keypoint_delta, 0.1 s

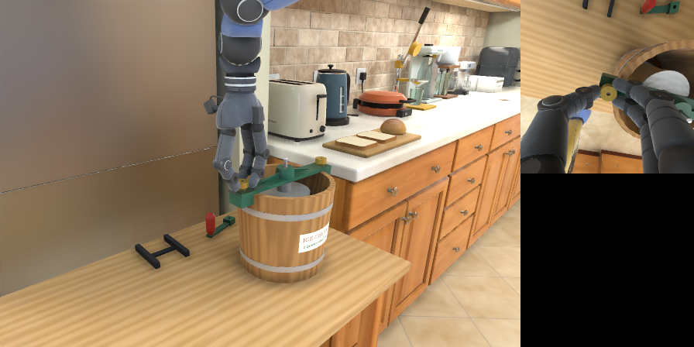R -35 272 722, 1 100 -1, 58 0 81, 17, tips 0 -21 177, 15 18 178, -15 18 178. Base. Camera 513, 1 34 94, 100 -2 0

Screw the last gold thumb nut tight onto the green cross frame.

R499500501504500520496500480t500511497i500494497m500492498 B500500500
